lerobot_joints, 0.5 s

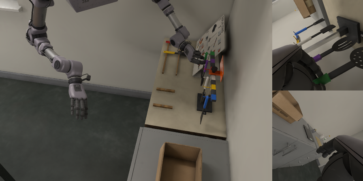R joints -30 15 125 155 42 -162, 368 -283 223, 34 -40 -85, 94 4 35, 96, tips 15 -12 123, 26 105 124, 5 106 125, -16 106 122, -40 102 103. L joints -30 42 73 -141 -33 106, 361 533 193, 69 70 -18, -71 70 0, 11, tips 15 -34 124, 22 -60 126, 5 -60 125, -12 -43 55, -28 -40 51. Torso joints 685. Base. Camera 1154 -419 1148, -60 35 -72, 51 86 -1
{"right_j1.pos": -29.9, "right_j2.pos": 15.1, "right_j3.pos": 125.1, "right_j4.pos": 154.9, "right_j5.pos": 42.1, "right_j6.pos": -161.9, "right_grip.pos": 100, "right_thumb_x.pos": 15.0, "right_thumb_y.pos": -12.1, "right_thumb_z.pos": 123.1, "right_index_x.pos": 25.9, "right_index_y.pos": 105.4, "right_index_z.pos": 124.4, "right_middle_x.pos": 5.0, "right_middle_y.pos": 106.3, "right_middle_z.pos": 125.3, "right_ring_x.pos": -16.1, "right_ring_y.pos": 106.2, "right_ring_z.pos": 121.7, "right_little_x.pos": -39.7, "right_little_y.pos": 102.0, "right_little_z.pos": 103.2, "left_j1.pos": -29.7, "left_j2.pos": 42.2, "left_j3.pos": 73.5, "left_j4.pos": -141.3, "left_j5.pos": -33.4, "left_j6.pos": 105.7, "left_grip.pos": 12, "left_thumb_x.pos": 14.6, "left_thumb_y.pos": -33.9, "left_thumb_z.pos": 123.9, "left_index_x.pos": 21.6, "left_index_y.pos": -60.3, "left_index_z.pos": 125.6, "left_middle_x.pos": 5.0, "left_middle_y.pos": -60.3, "left_middle_z.pos": 125.1, "left_ring_x.pos": -11.8, "left_ring_y.pos": -42.9, "left_ring_z.pos": 55.4, "left_little_x.pos": -27.6, "left_little_y.pos": -39.7, "left_little_z.pos": 51.2, "t1.pos": 685.2, "forward.pos": 0.0, "left.pos": 0.0, "turn_left.pos": 0.0}

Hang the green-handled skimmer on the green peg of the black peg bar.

{"right_j1.pos": -29.9, "right_j2.pos": 15.1, "right_j3.pos": 125.1, "right_j4.pos": 154.9, "right_j5.pos": 42.1, "right_j6.pos": -161.9, "right_grip.pos": 100, "right_thumb_x.pos": 15.0, "right_thumb_y.pos": -12.0, "right_thumb_z.pos": 123.1, "right_index_x.pos": 25.9, "right_index_y.pos": 105.4, "right_index_z.pos": 124.4, "right_middle_x.pos": 5.0, "right_middle_y.pos": 106.3, "right_middle_z.pos": 125.3, "right_ring_x.pos": -16.1, "right_ring_y.pos": 106.2, "right_ring_z.pos": 121.8, "right_little_x.pos": -39.7, "right_little_y.pos": 102.0, "right_little_z.pos": 103.2, "left_j1.pos": -28.9, "left_j2.pos": 42.1, "left_j3.pos": 72.7, "left_j4.pos": -142.4, "left_j5.pos": -33.2, "left_j6.pos": 106.6, "left_grip.pos": 0, "left_thumb_x.pos": 19.6, "left_thumb_y.pos": -63.9, "left_thumb_z.pos": 110.9, "left_index_x.pos": 19.6, "left_index_y.pos": -42.3, "left_index_z.pos": 118.6, "left_middle_x.pos": 5.0, "left_middle_y.pos": -45.3, "left_middle_z.pos": 118.1, "left_ring_x.pos": -11.6, "left_ring_y.pos": -42.5, "left_ring_z.pos": 55.8, "left_little_x.pos": -27.3, "left_little_y.pos": -39.4, "left_little_z.pos": 52.0, "t1.pos": 685.2, "forward.pos": 0.0, "left.pos": 0.0, "turn_left.pos": 0.0}
